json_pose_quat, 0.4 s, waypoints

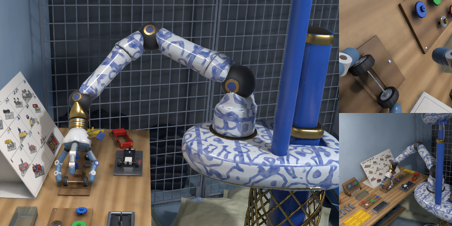R 563 165 51, -3 71 -71, 85 39 35, 97, tips 0 -57 147, 49 28 147, -49 28 147. Base. Camera 317 1403 765, -3 -93 -37, -100 1 5
{"arm": {"position": [0.563, 0.165, 0.051], "rotation": [0.199, -0.446, -0.809, -0.326], "gripper": 0.097, "thumb": [0.000, -0.057, 0.147], "index": [0.049, 0.028, 0.147], "middle": [-0.049, 0.028, 0.147]}, "base": [0.000, 0.000, 0.000]}

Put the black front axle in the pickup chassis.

{"arm": {"position": [0.563, 0.165, 0.044], "rotation": [0.193, -0.447, -0.810, -0.326], "gripper": 0.086, "thumb": [0.000, -0.048, 0.147], "index": [0.042, 0.024, 0.147], "middle": [-0.043, 0.024, 0.147]}}
